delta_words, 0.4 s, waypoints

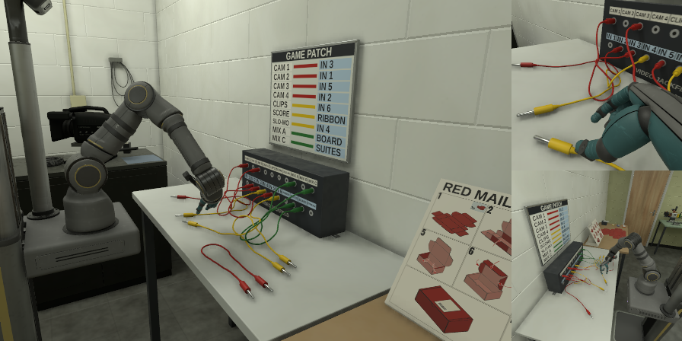R -166 391 1068, -52 78 36, 57 1 82, 17, tips 13 19 105, 13 60 105, 5 36 62. Base. Camera 459, 0 24 97, 100 -1 0

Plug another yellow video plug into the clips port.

R left 2 down 10 near 6 tipaway 1 ccw 4 open 1t500500500i500500500m500500500
